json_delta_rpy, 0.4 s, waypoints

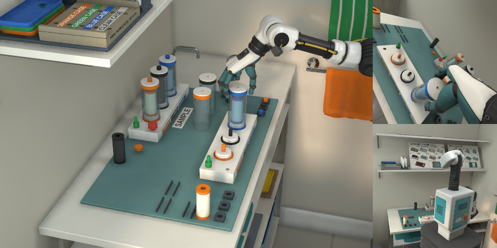R 504 -434 987, -1 -1 -100, 99 14 -1, 61, tips 15 9 125, 24 84 126, 6 85 126, -10 41 66, -21 39 60. Base. Camera 746 1261 1889, -4 -86 -51, -100 5 -1

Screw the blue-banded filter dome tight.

{"arm": {"position": {"x": 0.9, "y": -1.8, "z": 0.1}, "rotation": {"roll": 0.7, "pitch": 0.2, "yaw": 44.9}, "thumb": {"thumb_x": 0.0, "thumb_y": 0.2, "thumb_z": 0.0}, "index": {"index_x": 0.0, "index_y": -0.2, "index_z": 0.0}, "middle": {"middle_x": 0.0, "middle_y": -0.2, "middle_z": 0.0}, "ring": {"ring_x": 0.0, "ring_y": 0.1, "ring_z": -0.6}, "little": {"little_x": 0.3, "little_y": -0.1, "little_z": 0.0}}, "base": {"forward": -0.1, "left": 0.1, "turn_left": 0.0}}
